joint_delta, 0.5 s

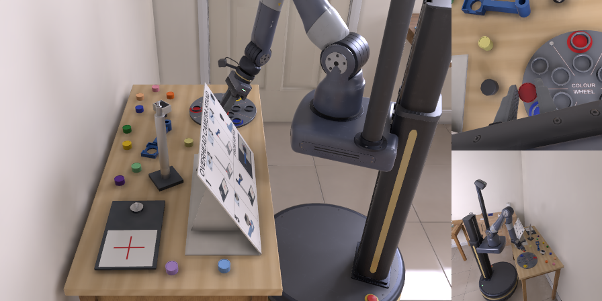R joints 14 47 120 110 25 24, 436 -5 77, 42 30 -85, 57 -82 -1, 28. Torso joints 518. Base. Camera -48 1255 898, 28 -75 -60, -94 -35 0

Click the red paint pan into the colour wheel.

R513533355368437762472 B500500500
